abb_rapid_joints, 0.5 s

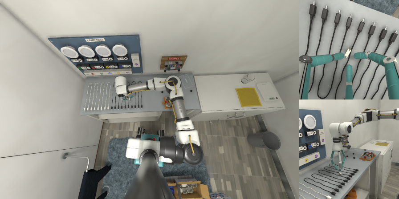R joints 96 -9 -103 93 91 -77 15, 461 256 66, 0 0 -100, 6 100 0, 26, tips 0 -19 199, 16 10 199, -16 10 199. Torso joints 342. Base. Camera 107 11 1043, 34 3 -94, 10 -99 0
MoveAbsJ [95.6,-9.3,-102.8,92.9,91.2,-76.5,15.2], vmax, fine, tool0;
g_MoveTo 25.5;
Set_thumb [0.0,-19.4,199.2];
Set_index [16.4,9.6,199.2];
Set_middle [-16.4,9.6,199.4];
Set_torso [341.9];
Set_base [0.0,0.0,0.0];

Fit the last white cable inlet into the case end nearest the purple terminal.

MoveAbsJ [92.1,-9.9,-105.6,91.3,88.1,-74.4,14.5], vmax, fine, tool0;
g_MoveTo 23.1;
Set_thumb [0.0,-17.4,199.2];
Set_index [14.4,8.6,199.2];
Set_middle [-14.4,8.6,199.4];
